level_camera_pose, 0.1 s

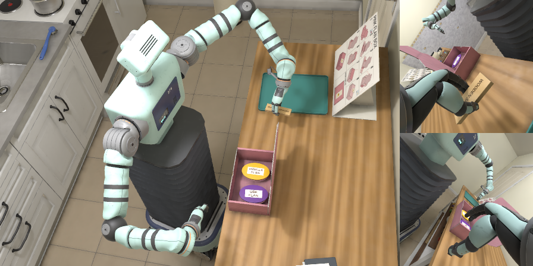R -186 1402 611, 10 97 24, 36 -26 90, 69, tips 12 -2 104, 18 80 106, 3 80 105. L 149 1467 1141, 7 100 -3, 43 0 90, 29, tips 12 -18 104, 16 -59 105, 4 -59 105. Base. Camera 2454, -11 81 58, 99 13 0
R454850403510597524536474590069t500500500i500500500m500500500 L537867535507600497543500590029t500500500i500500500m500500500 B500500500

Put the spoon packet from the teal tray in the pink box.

L537867524508600496545500589015t503465486i500522492m500514495
